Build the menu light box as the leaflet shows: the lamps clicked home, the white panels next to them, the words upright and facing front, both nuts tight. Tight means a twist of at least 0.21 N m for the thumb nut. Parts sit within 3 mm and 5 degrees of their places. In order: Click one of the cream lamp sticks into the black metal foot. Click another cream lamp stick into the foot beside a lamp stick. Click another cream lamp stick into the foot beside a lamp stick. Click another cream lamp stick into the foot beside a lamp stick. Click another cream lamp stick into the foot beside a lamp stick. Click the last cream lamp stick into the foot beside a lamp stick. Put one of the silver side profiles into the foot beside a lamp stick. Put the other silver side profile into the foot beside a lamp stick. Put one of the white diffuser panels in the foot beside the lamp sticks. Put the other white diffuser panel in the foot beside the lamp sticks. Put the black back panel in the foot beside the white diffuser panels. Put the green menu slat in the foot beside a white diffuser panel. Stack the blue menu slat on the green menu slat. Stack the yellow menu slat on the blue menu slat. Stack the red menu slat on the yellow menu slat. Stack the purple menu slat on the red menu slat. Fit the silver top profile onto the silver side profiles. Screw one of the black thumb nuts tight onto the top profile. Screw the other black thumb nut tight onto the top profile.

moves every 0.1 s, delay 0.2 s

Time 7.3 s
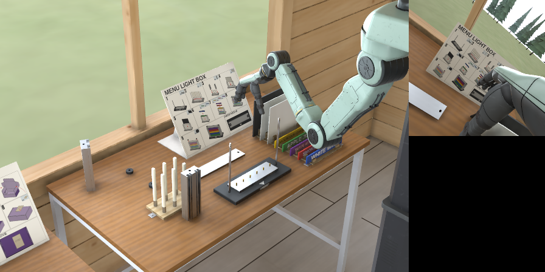C530 R542775777500600500433500574115t519487648i527625649m505626650r484626645e602757690

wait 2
Ri501500500m501500500r500488501
Ri502500500m502500500r500451492
Ri503500500m502500500r502431465
Rm502500500r503443438
Rr504475447
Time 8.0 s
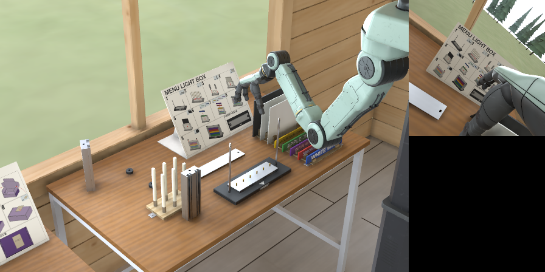C530 R542775777500600500433500574115t519487648i530625649m507626650r484561622e602757690

hold
Rr500500492
Ri500499500
R496500496t500504501i500494501m500496500
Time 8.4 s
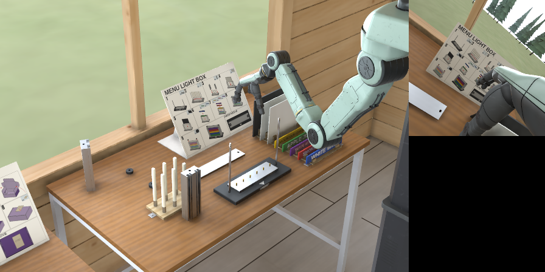C530 R542775777500600500433500574115t519487647i530625649m508626650r487548581e602757690

R490499489500499500500t500507501i500491501m500493500
R482499479500498500500t500509501i500489500m500490500
R474499470500497500500t500510500i500490500m500490500
R468499463501496500500t500510500i500490500m500490500
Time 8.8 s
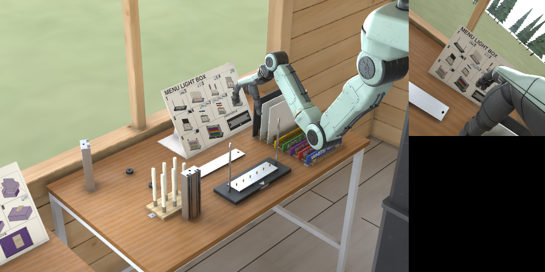C530 R536775770500600500431500572100t520496649i530612650m508617650r487548580e600758687

R464498460501496501500t500510500i500490500m500490500
R464498459500496501500t500510500i500490500m500489500
R464499459500495501500t500511500i500490500m500489500
R464500459500495501500t500511500i500490500m500489500
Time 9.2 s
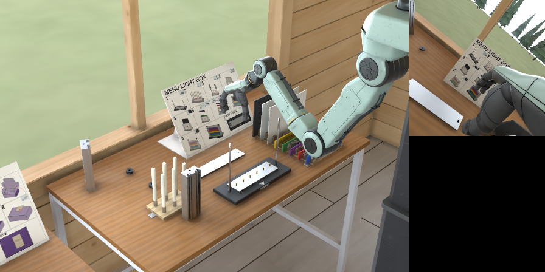C530 R522774755499600501427498569077t520507649i530601650m508605650r487548580e596760679

R463500459500494501500t500510500i500489500m500489500
R464501459500494501500t500510500i500489500m500489500
R464501458500494501500t500509500i500495500m500490500
R464501458501495501500t500509500i500495500m500495500
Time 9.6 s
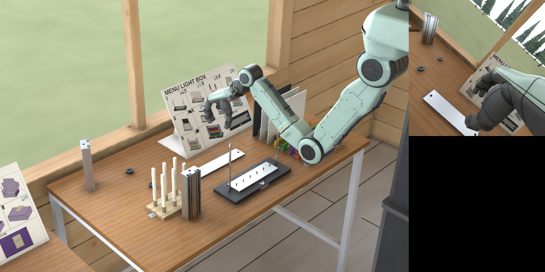C530 R504774734498600502421497561046t520522649i530586650m508588650r487548580e591761672

R464501458501496501500t500503500m500495500
R465501458500496501500t500503500
R465501458500497501500t500503499i500497499m500498499
R465501459500497501500t501511498i500495499m500495499r500500497
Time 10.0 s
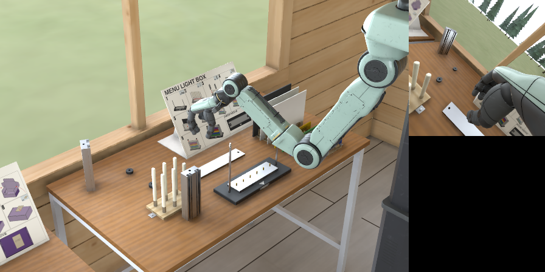C530 R490775718497600503418496557036t520527649i530583650m508583650r487548580e585760666

R465501460500497501500t499500500i501500500m501500500r499500500
R469502465500498501500t500503500i500499500m500498500r500500499
R475503471500498502500t499496501i500503501m500502501r500500501
R484505481i500502500
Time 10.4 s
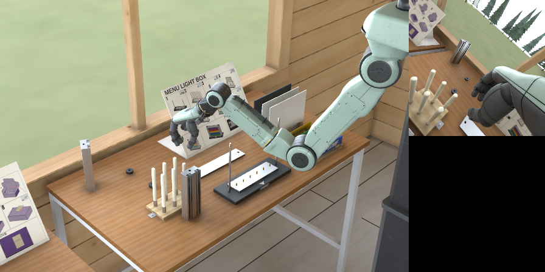C530 R474776699496600503416495553029t520533648i531580650m508580649r486548579e578758660

R493508491r500500501
R498507498t500499500m500501500
R500503500
hold
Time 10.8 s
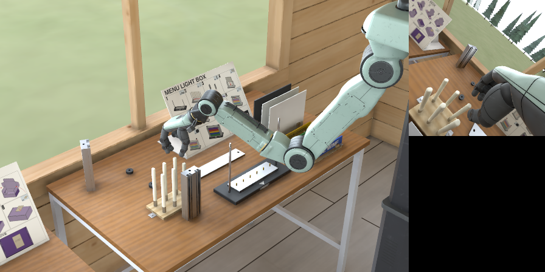C530 R471778695495600503415494553033t519530649i531582650m508582650r487548580e577758658

hold
R500505499500499500500t500502500i500499500m500497500
R500511499t500505500i500496500m500495500
R500516499m500495500
R500517500t500504500i500496500m500494500
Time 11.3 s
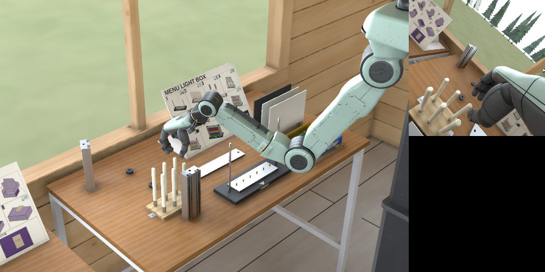C530 R471781695495600503415494552029t519532649i531581650m508579650r487548580e578758657

R500514500t500504500i500496500m500495500
R500510500t500504500i500496500m500494500
Rt500504500i500496500m500494500
R501501500t500504500i500496500m500494500
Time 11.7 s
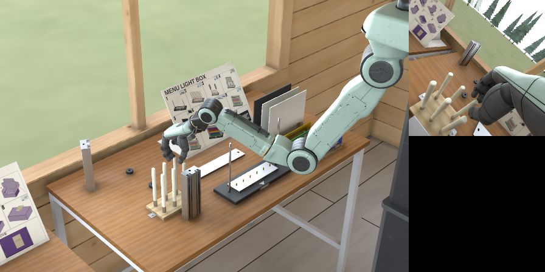C530 R471786695495600503415494552019t520537649i531576650m508573650r487548580e580759657

Rt500504500i500496500m500494500
R500500500t500504500i500496500m500494500
Rt500504500i500495500
Rt499500500i500495500m500497499
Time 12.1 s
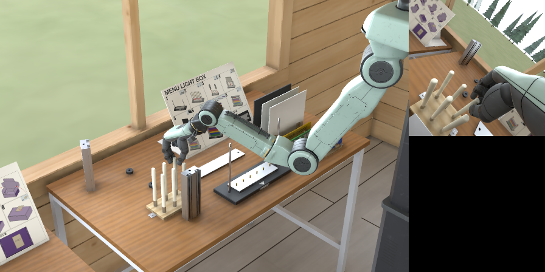C530 R471787695495600503415494552008t520542649i531571650m508566650r487548580e580760657

Rt500503499i500499500
Rt501509497i499498499m500496498r500500497
Rt502514495i499496497m499495497r500500496
hold
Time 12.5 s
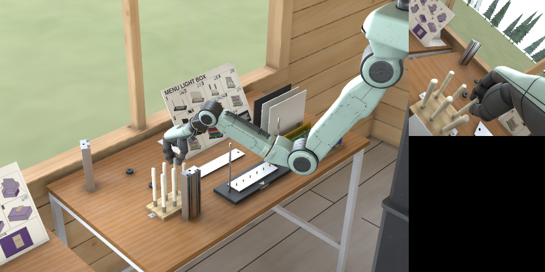C530 R471787695495600503415494552004t520543649i531569650m508562650r487548579e580759657

Rt501511497i498492498r500500497
Rt501506499i498493498m500500501r500500497
Ri498492498r500500497
R500499500r500501497
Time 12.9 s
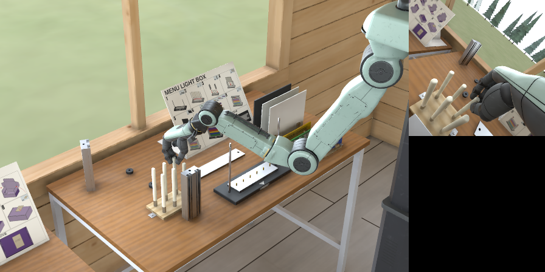C530 R471787695495600503415494552000t519546648i531570650m507559648r487549575e580759657

R500493500i499493498r500501497
R500486500
R500484500500499500500m501501500r500501497
R498485501500497499500
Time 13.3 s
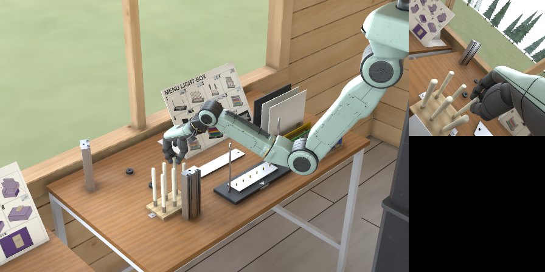C530 R471784695494600503415494552000t519546648i531570650m507559649r487549570e579759657

R494485502500494500500
R490486504500490500500r500502499
R487489504499487500500
R485491503499487501500
